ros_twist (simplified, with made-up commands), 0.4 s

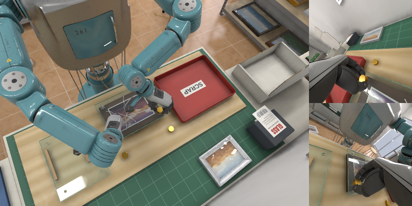R 528 -99 67, -1 1 -100, -80 60 1, 16, tips 15 30 124, 24 60 125, 6 62 126. L 528 91 65, 0 1 -100, -54 -84 0, 17, tips 14 -31 123, 24 -63 125, 6 -64 125. Base. Camera 770 -130 768, -35 28 -89, 51 86 6

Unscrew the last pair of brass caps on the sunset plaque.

right_twist: {linear: {x: 0.003, y: 0.004, z: 0.000}, angular: {x: -0.01, y: 0.01, z: -0.37}}
right_gripper: {position: 0.017}
right_thumb: {thumb_x: 0.000, thumb_y: -0.045, thumb_z: 0.013}
right_index: {index_x: 0.003, index_y: 0.018, index_z: 0.005}
right_middle: {middle_x: 0.001, middle_y: 0.026, middle_z: 0.010}
left_twist: {linear: {x: -0.005, y: 0.004, z: 0.001}, angular: {x: 0.00, y: 0.00, z: -0.37}}
left_gripper: {position: 0.018}
left_thumb: {thumb_x: -0.004, thumb_y: 0.035, thumb_z: 0.010}
left_index: {index_x: 0.004, index_y: -0.022, index_z: 0.006}
left_middle: {middle_x: 0.001, middle_y: -0.021, middle_z: 0.007}
cmd_vel: {linear: {x: 0.000, y: 0.000}, angular: {z: 0.000}}
